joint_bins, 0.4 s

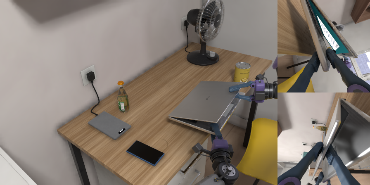R joints 88 107 -107 101 13 35 -20, 455 -527 113, 87 48 -12, -14 -1 -99, 5. L joints 63 -17 -102 79 -35 -51 9, 419 -329 61, 64 -77 5, -8 -1 100, 14. Torso joints 11. Camera 80 354 743, 61 -56 -56, -71 -69 -8

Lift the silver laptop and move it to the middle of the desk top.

119 132 150 130 114 128 151 0 135 127 136 134 140 127 116 0 128
